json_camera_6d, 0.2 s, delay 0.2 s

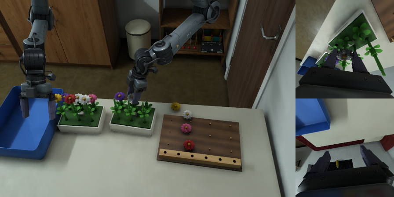R -408 62 956, -3 97 26, 99 6 -11, 94. L -68 -7 1156, -26 73 63, 43 67 -60, 46. Base. Camera 1787, -5 -65 -76
{"right": {"position": [-0.408, 0.062, 0.956], "rotation": [0.125, -0.250, 0.960, 0.992, 0.062, -0.113], "gripper": 0.094}, "left": {"position": [-0.068, -0.007, 1.156], "rotation": [0.866, -0.116, 0.487, 0.429, 0.671, -0.605], "gripper": 0.046}, "base": [0.000, 0.000, 0.000]}

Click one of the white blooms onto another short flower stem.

{"right": {"position": [-0.408, 0.062, 0.956], "rotation": [0.125, -0.250, 0.960, 0.992, 0.062, -0.113], "gripper": 0.094}, "left": {"position": [-0.068, -0.001, 1.164], "rotation": [0.866, -0.115, 0.486, 0.429, 0.671, -0.605], "gripper": 0.035}, "base": [0.000, 0.000, 0.000]}
